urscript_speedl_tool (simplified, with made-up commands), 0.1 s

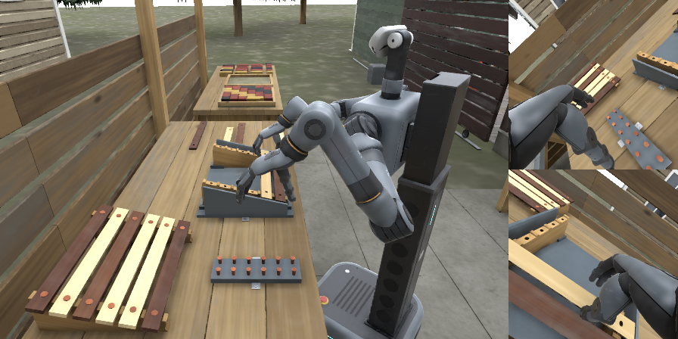R 49 591 1247, -6 99 -10, -100 -6 -2, 49, tips 16 14 124, 27 79 124, 6 80 125, -16 80 121. L 27 438 697, 1 100 0, 98 -1 -19, 96, tips 17 13 122, 29 -106 123, 6 -107 125, -18 -107 121. Base. Camera 702, 0 47 88, 100 1 0

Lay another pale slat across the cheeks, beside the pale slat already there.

right: speedl(in_tool([-0.230, -0.049, -0.041, 0.03, 0.01, 0.01]), a=5)
right: rq_move(124)
right: set_thumb([0.000, 0.000, 0.000])
right: set_index([0.000, 0.000, 0.000])
right: set_middle([0.000, 0.000, 0.000])
right: set_ring([0.000, 0.000, 0.000])
left: speedl(in_tool([0.000, 0.000, 0.000, 0.00, 0.00, 0.00]), a=5)
left: rq_move(0)
left: set_thumb([0.000, 0.000, 0.000])
left: set_index([0.000, 0.000, 0.000])
left: set_middle([0.000, 0.000, 0.000])
left: set_ring([0.000, 0.000, 0.000])
set_base([0.000, 0.000, 0.00])
